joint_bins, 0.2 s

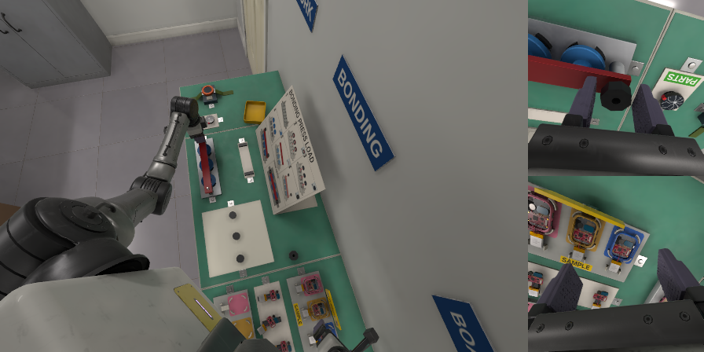R joints -44 2 3 139 0 -85 4, 160 -264 117, 18 -6 -98, -7 -100 5, 94. L joints 7 24 27 77 19 -95 117, 391 567 78, 0 -1 -100, 56 83 -1, 46. Torso joints 622. Base. Head 41 69. Camera 202 37 846, 27 24 -93, 65 -76 0

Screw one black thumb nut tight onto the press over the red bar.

128 128 128 128 128 128 128 255 131 123 135 128 119 126 152 74 128 128 128 128 128 128
